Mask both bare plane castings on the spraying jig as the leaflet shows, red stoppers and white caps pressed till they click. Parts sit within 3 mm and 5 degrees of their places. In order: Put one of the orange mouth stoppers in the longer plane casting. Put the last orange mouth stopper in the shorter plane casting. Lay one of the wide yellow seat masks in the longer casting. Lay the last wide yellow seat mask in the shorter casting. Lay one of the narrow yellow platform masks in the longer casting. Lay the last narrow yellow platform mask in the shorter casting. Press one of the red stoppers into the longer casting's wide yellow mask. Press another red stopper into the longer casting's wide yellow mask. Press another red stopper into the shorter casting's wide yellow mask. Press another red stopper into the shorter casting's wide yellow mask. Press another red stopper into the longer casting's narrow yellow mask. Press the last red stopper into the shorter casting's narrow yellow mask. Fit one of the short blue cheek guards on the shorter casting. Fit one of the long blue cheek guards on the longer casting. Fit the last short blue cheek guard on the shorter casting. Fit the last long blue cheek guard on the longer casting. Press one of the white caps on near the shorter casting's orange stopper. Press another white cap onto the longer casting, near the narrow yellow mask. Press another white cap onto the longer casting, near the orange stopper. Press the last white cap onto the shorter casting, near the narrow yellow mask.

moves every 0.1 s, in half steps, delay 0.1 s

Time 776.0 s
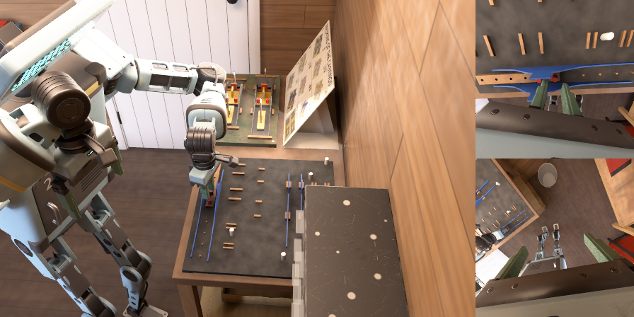C544 R431663394500600500453500412110e373643358 L468767483500600500463500407026e470718559

hold
hold
hold
L500510500
L500522500
L500534502
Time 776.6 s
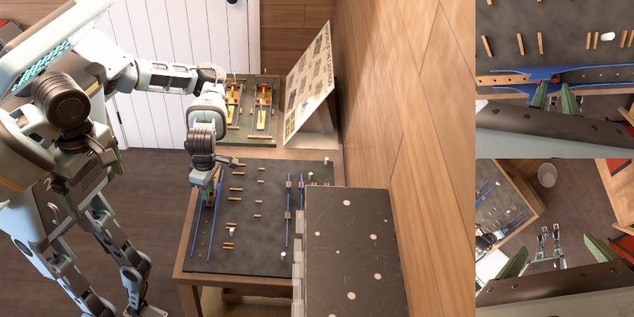C544 R431663394500600500453500412110e373643358 L468768483500600500463500407026e469719560

L500538502
L500532500
L500520498500500500500
L500510500
hold
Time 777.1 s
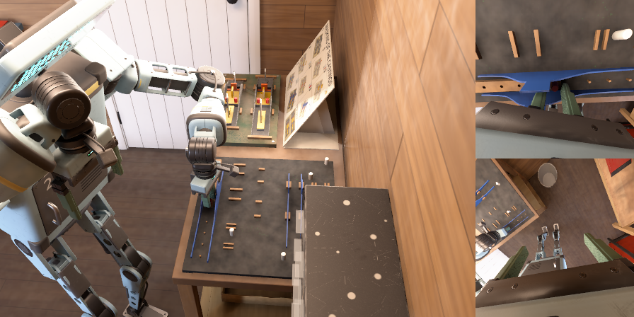C544 R431663394500600500453500412110e373643358 L468776483500600500463500407026e468722560

hold
L500498500500500500474
hold
L500500500
hold
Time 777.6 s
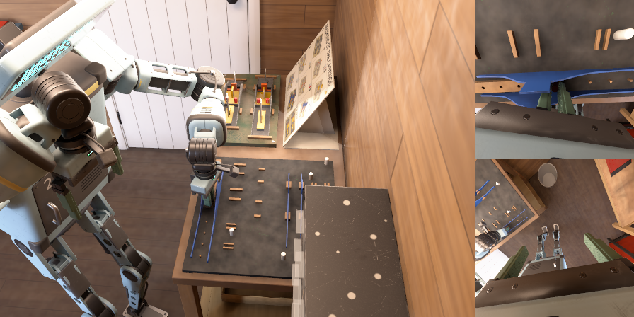C544 R431663394500600500453500412110e373643358 L468776483500600500463500407012e468722560

hold
hold
L500486500
L500468500
L500444500
L500426502
